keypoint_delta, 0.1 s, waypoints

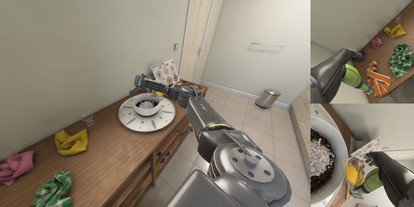R -11 408 709, 59 76 27, -28 -12 95, 96, tips 15 -6 124, 20 116 118, 5 106 126, -13 102 124, -28 101 104. L -510 145 -162, 0 100 0, 64 0 -77, 96, tips 15 12 123, 21 -106 124, 4 -106 125, -13 -107 122, -28 -104 102. Base. Head -40 37. Camera 614, 0 61 80, 100 0 0

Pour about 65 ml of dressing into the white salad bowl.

R492506498510488510513490494t498535502i499477507m501473499r500497501 L500500499500500501500500501 B500500500 E503500
